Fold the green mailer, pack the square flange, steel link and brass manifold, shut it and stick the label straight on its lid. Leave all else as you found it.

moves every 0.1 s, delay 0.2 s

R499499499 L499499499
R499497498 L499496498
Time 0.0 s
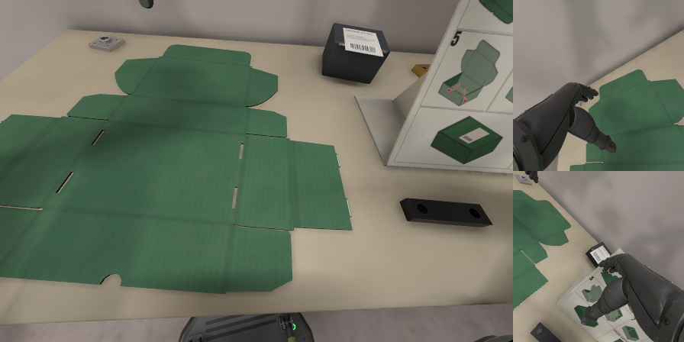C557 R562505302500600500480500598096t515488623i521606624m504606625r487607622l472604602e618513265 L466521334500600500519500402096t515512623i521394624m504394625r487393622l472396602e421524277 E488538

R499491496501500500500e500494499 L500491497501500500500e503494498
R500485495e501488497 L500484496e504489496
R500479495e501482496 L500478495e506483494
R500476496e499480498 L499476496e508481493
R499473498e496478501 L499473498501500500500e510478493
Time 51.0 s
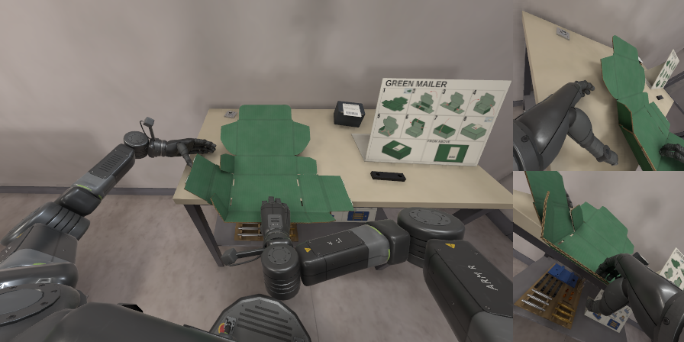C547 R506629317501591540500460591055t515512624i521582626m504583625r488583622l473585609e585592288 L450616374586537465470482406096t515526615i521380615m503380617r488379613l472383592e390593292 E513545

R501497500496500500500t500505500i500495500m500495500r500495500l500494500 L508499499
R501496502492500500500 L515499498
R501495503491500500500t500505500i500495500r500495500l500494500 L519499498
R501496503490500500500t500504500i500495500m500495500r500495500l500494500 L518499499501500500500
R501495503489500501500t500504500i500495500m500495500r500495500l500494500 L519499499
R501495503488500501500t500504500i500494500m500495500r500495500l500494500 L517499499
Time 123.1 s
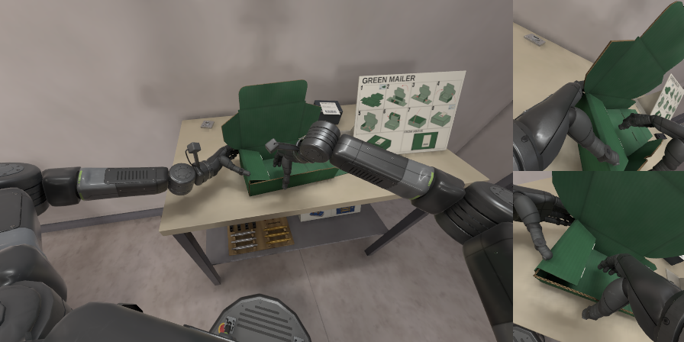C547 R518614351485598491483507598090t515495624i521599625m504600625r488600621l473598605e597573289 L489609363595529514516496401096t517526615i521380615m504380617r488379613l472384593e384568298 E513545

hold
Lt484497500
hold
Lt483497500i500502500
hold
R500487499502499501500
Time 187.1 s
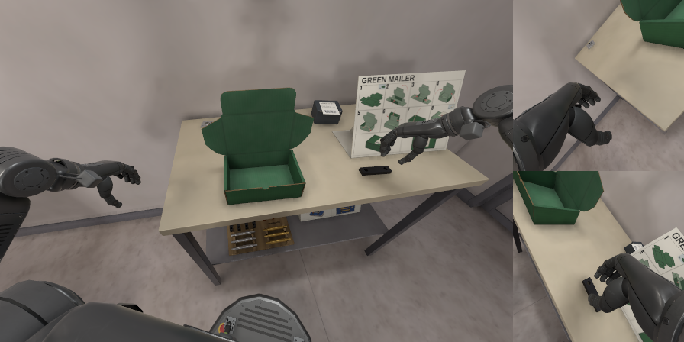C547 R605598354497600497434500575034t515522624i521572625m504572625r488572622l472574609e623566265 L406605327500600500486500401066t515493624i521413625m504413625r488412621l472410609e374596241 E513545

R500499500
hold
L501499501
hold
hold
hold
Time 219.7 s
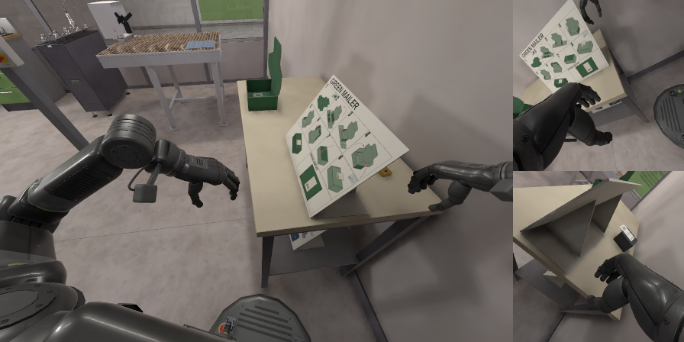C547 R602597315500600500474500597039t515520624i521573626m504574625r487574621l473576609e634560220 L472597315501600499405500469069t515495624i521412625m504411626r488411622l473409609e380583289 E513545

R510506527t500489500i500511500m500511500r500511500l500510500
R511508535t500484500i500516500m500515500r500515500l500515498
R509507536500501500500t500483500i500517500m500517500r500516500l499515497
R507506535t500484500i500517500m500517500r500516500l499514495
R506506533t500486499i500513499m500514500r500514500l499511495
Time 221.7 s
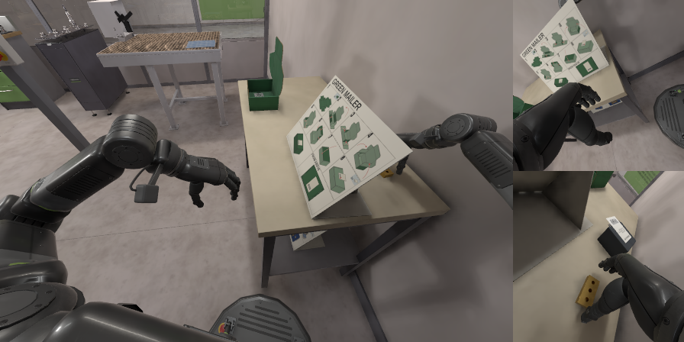C547 R615615368500600500476500597096t515489623i521604625m504604625r487605622l472603603e620572268 L473598315501600499405501469069t515495624i521412625m504411626r488411622l473409609e383584290 E513545

hold
R500511499500499500500t500508501i500495501m500494500r500495500l500496502
R501523499500498500500t500514501i500489501m500489500r500489500l500492504
R501524499t500513500i500488500m500488500r500488500l500492504
R501515499t500511500i500491499m500488500r500489500l500493503
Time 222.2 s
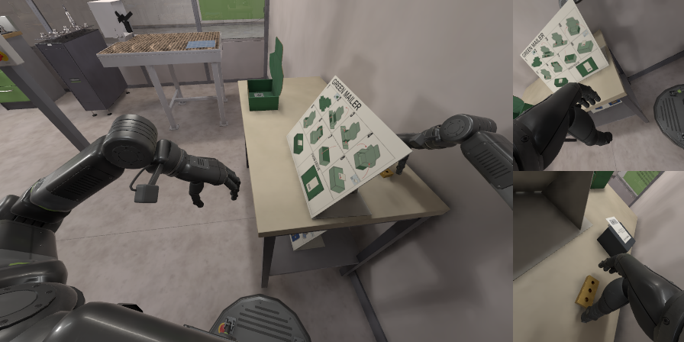C547 R616616368500600501476499597096t515491624i521602625m504603625r487604622l472602604e620573268 L473598315501600499405501469069t515495624i521412625m504411626r488411622l473409609e383584290 E513545

R500511499501500500500t500505500i500491499m500489500r500488500l501491503
R500510499i500495500m500495500r500495500l501491502
Rt500508500i500499500m501500500r500496500l500495501
R500503498t501518500i500496501m500499500r500499500
Rt501526498i500491501m500497500
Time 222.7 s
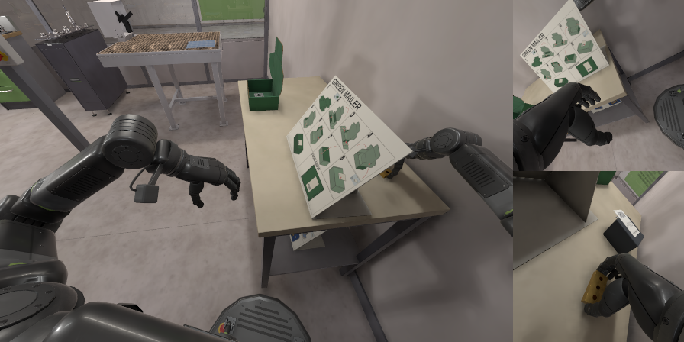C547 R616625369500600502474498597069t515504624i521588625m504587625r487586622l473587609e618577268 L473598315501600499405501469069t515495624i521412625m504411626r488411622l473409609e383584290 E513545

Rt501526497i500489500m500495499r500497500
Rt501524498i500488500m500494499r501497500
Rm500493499r501497500
Rr501497500
hold
hold
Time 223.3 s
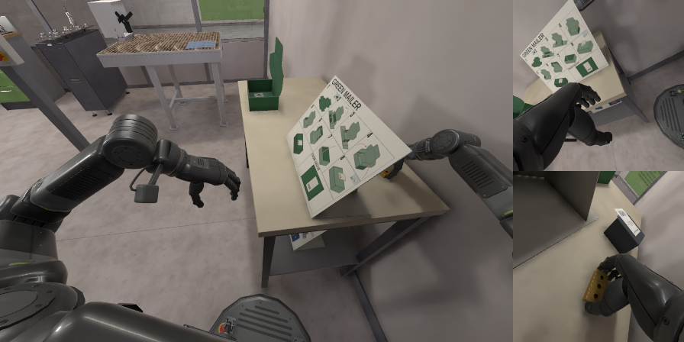C547 R616625368500600501475499597067t515507624i521589626m504589625r487584622l472586610e618577268 L473598315501600499405501469069t515495624i521412625m504411626r488411622l473409609e383584290 E513545

hold
Rr501500500
R499501500
R499498500
R499494500
R500490500r500498499
R500484500
R500473499
R499465499i499487500r501502500
R499471499
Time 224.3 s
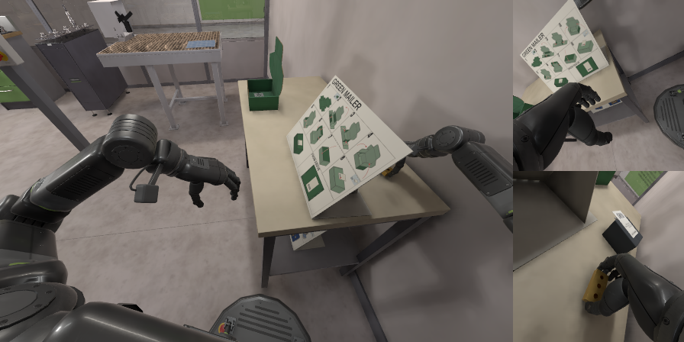C547 R616622368500600501475499597067t515508625i521589626m504589625r487582621l472586610e618576267 L473597315501600499405501469069t515495624i521412625m504411626r488411622l473409609e382584290 E513545

hold
Rr500499500
hold
hold
Rr501501500
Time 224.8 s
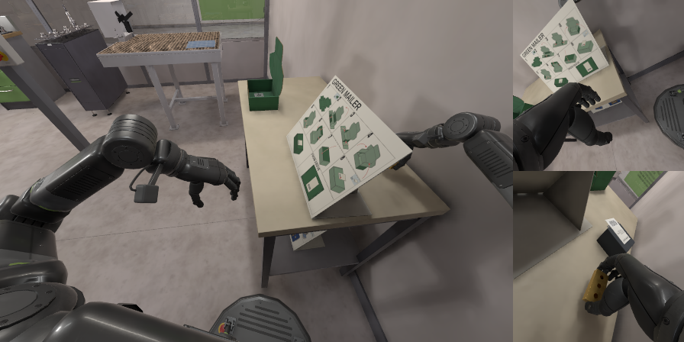C547 R616614368500600501475499597067t515508625i521589626m504590625r487583621l472586610e619573268 L473598315501600499405501469069t515495624i521412625m504411626r488411622l473409609e383584290 E513545

hold
R500497498
hold
R500497498
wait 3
R495490483e512495484
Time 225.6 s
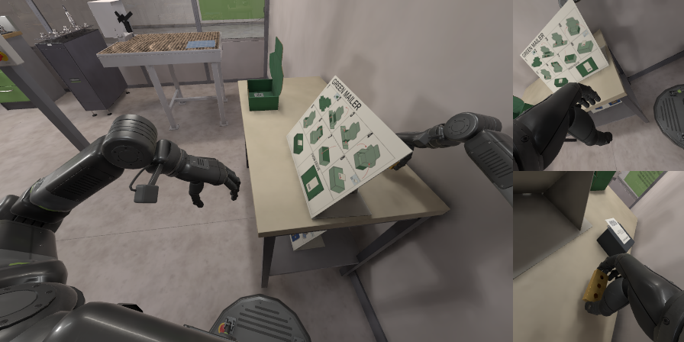C547 R616613368500600501475499597067t515508625i521589626m504590625r487583621l472586610e620573267 L473598315501600499405501469069t515495624i521412625m504411626r488411622l473409609e382584290 E513545

R492483466500499500500e522493467
R491481455e524493460
R489485454e520495460
R489486454499499501500e517494461
R489487455e515492461
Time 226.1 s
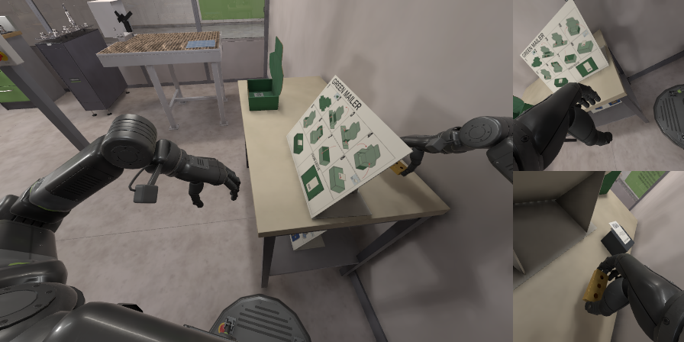C547 R613608355500600502474499596067t515508625i521589626m504590625r487583621l472586610e627570257 L473597314501600499405501469069t515495624i521412625m504411626r488411622l473409609e382584290 E513545

R489487455499499500500e513490460
R488488455e510490461
R489487454500498500500e508487461
R489488453
R489488454499499501500
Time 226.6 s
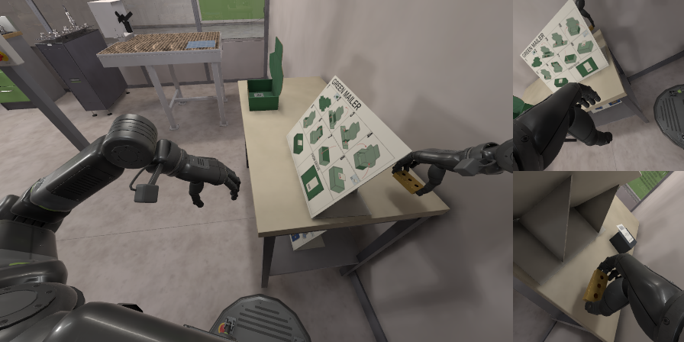C547 R608603332500600501472499596067t515508625i521589626m504590625r487583621l472586610e634566236 L473598315501600499405501469069t515495624i521412625m504411626r488411622l473409609e383584290 E513545

R489488457499499501500
R493492473
R497496490
hold
hold
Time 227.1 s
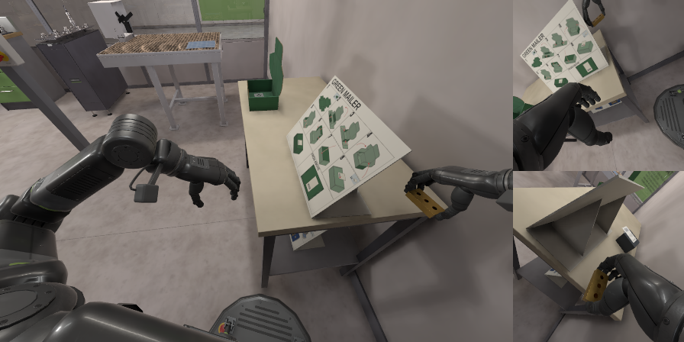C546 R604598313500600501471499596067t515508625i521589626m504590625r487583621l472586610e636559217 L473597315501600499405501469069t515495624i521412625m504411626r488411622l473409609e383584291 E513545

hold
hold
hold
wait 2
R500498501 B499502496
B497511486
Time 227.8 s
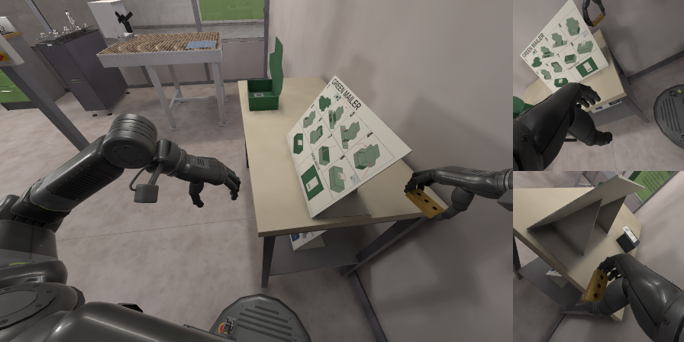C547 R603598313499600500470499596067t515508625i521589626m504590625r487583621l472586610e636559217 L473597315501600499405501469069t515495624i521412625m504411626r488411622l473409609e383584290 E513545

B494523473
B492535459
B490546446
B489554437
B488558432
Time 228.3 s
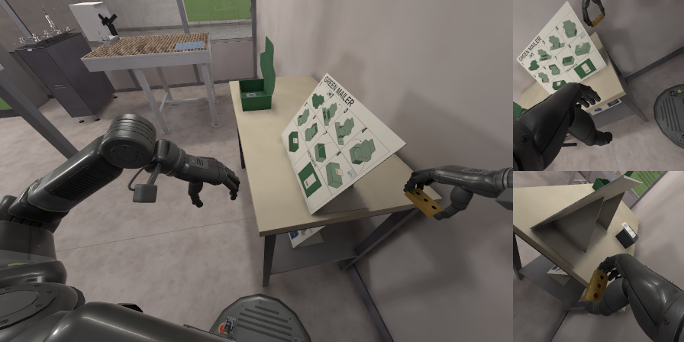C547 R602599313499600500470499596067t515508625i521589626m504590625r487583621l472586610e634559218 L472597315501600499405500469069t515495624i521412625m504411626r488411622l473409609e380583290 E513545

B488561429
B488561428
B488557432
B489552438
R500499501 B491543448
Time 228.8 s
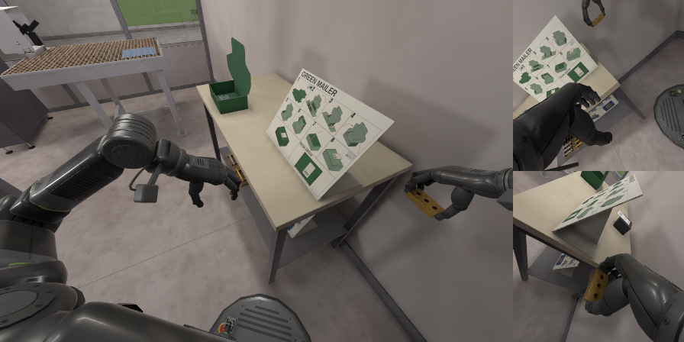C546 R604598313500600501470499595067t515508625i521589626m504590625r487583621l472586610e636559218 L473597315501600499405501469069t515495624i521412625m504411626r488411622l473409609e383584291 E513545

B493534459
Rt502522498r500500501 B495523473
B497511488
B499503497
B501504499
